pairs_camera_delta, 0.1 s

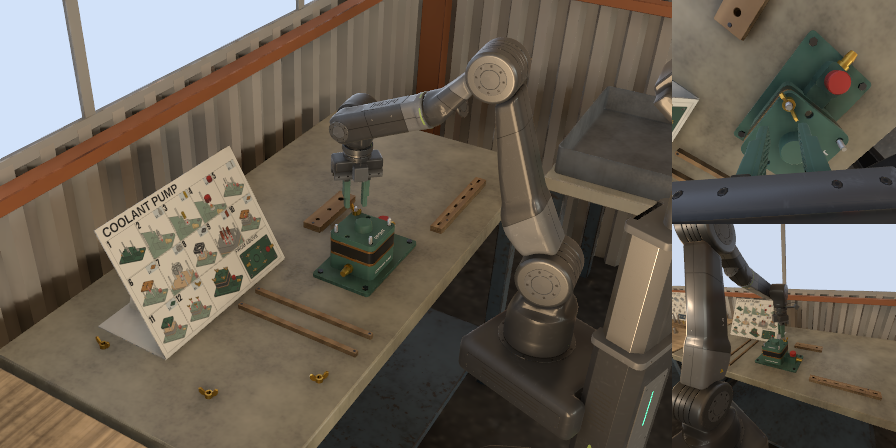R 45 -53 1919, -2 83 55, 98 -10 19, 30. Base. Camera 1169, 1 -83 -55

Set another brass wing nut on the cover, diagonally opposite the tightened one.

position x=-10 y=+22 z=-47 rotation rx=+0.4 ry=-7.5 rz=-5.4 | base forward=+0 left=+0 turn_left=+0.0
